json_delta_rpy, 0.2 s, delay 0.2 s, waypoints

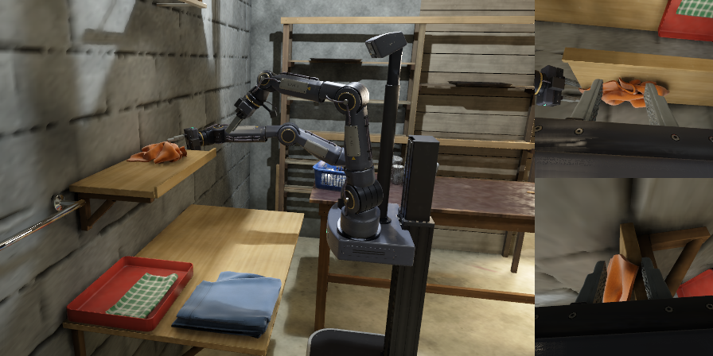R 853 -24 408, 76 63 -16, -12 -10 -99, 42. L 553 123 520, 62 0 -79, 1 100 1, 50. Base. Camera 164 1638 770, 16 -95 -27, -99 -17 2

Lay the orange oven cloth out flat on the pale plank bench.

{"right": {"position": {"x": -0.3, "y": 2.0, "z": 22.0}, "rotation": {"roll": 0.0, "pitch": -0.1, "yaw": 0.0}, "grip": 0.35}, "left": {"position": {"x": 0.0, "y": -0.1, "z": 0.1}, "rotation": {"roll": 0.1, "pitch": -0.1, "yaw": -0.1}}, "base": {"forward": 0.0, "left": -0.6, "turn_left": 0.0}}
